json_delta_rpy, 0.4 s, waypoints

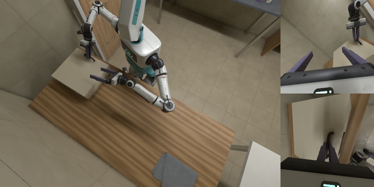R 415 -290 138, 47 18 -87, -81 -31 -50, 12. L 441 26 321, 55 -84 0, -66 -43 -61, 128. Base. Camera 462 571 1119, -19 -27 -94, -79 62 -1

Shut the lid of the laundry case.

{"right": {"position": {"x": -0.1, "y": -1.0, "z": 1.0}, "rotation": {"roll": -0.5, "pitch": 0.5, "yaw": 0.4}, "grip": 0.32}, "left": {"position": {"x": -0.4, "y": 0.1, "z": 0.0}, "rotation": {"roll": 0.0, "pitch": 0.4, "yaw": 0.0}}, "base": {"forward": -0.4, "left": 0.0, "turn_left": 0.0}}
